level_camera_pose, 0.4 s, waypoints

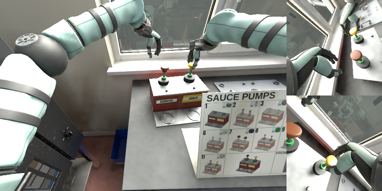R 219 259 485, -1 100 1, 0 -1 100, 30, tips 12 16 104, 20 58 105, 5 60 104. L 39 212 509, 1 100 0, -72 0 -69, 27, tips 12 -19 104, 20 -59 105, 6 -59 105. Base. Head 13 31. Camera 484, -3 68 73, 100 5 0
R555565371499600501500499600030t500500500i500500500m500500500 L510553377501600500428500431027t500500500i500500500m500500500 B500500500 E500500

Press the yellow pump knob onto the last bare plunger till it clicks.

R555565372499600500500500600015t506541481i497479492m500479492 L510553378501600499428500431027m499499500
